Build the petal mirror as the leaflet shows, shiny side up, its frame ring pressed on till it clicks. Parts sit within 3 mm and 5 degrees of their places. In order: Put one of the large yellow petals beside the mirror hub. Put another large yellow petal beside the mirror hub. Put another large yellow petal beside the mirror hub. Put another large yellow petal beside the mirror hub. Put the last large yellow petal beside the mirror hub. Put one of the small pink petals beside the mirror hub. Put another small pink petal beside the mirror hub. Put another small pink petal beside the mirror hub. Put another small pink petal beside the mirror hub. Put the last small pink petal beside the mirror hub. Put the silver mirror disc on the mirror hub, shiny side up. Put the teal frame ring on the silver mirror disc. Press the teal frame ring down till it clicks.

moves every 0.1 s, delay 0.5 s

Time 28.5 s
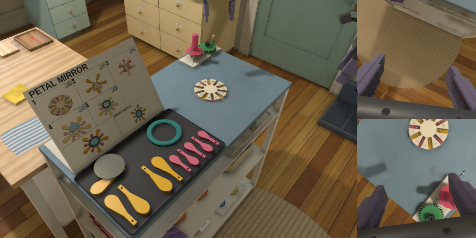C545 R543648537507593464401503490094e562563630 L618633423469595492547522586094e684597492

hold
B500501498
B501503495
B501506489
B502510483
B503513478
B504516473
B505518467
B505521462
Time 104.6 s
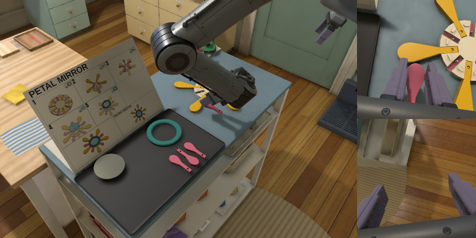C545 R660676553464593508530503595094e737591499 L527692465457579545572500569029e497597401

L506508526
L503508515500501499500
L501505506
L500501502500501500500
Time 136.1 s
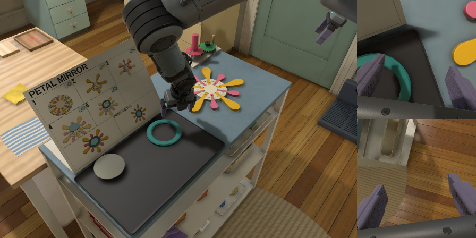C545 R660676552464593508530503595094e737591499 L499696452491595530595499530094e488572383

L468501454495484496500
L469500455495484496500
L469500455495484495500
L470501456496484495500
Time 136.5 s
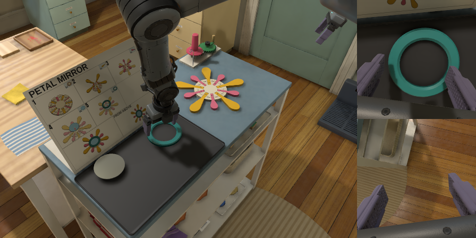C545 R660676552464593508530503595094e737591499 L482696429489598517583500555094e486563379

L472501458497485495500
L475501463497487496500
L481501474498491497500
L489502484498494498500
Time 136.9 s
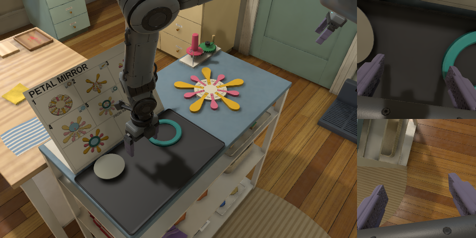C545 R660676552464593508530503595094e737591499 L468696409493599507567500574094e486557378

L495502492
hold
L500500500500500500500
hold
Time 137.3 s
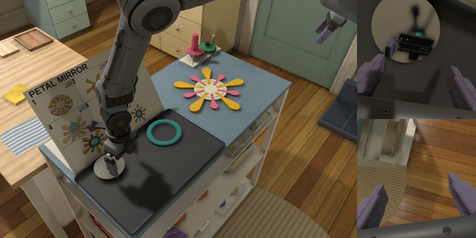C545 R660676552464593508530503595094e737591499 L456697391499600501549499587094e486558377

L500501500
L500506500
L500511501
L499512501
L497509502
L495506503
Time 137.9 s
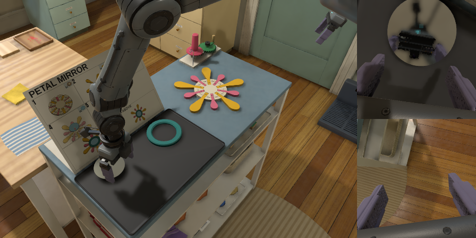C545 R660676552464593508530503595094e737591499 L454697388500600500546500589094e487559377

L494503503
L495501502
L496500501
L498500501
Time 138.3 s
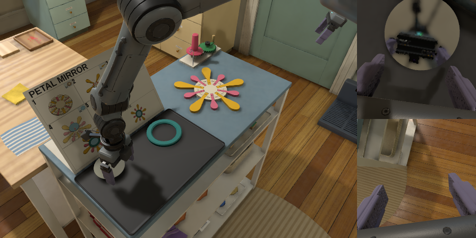C545 R660676552464593508530503595094e737591499 L454701389500600500546500589094e487564378

hold
hold
L500500500500500500492
hold
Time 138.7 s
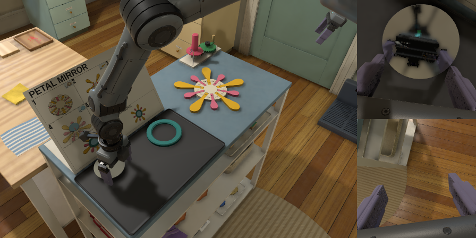C545 R660676552464593508530503595094e737591499 L452703390500600500546500589094e488567379

hold
hold
hold
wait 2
L500500499500500500493
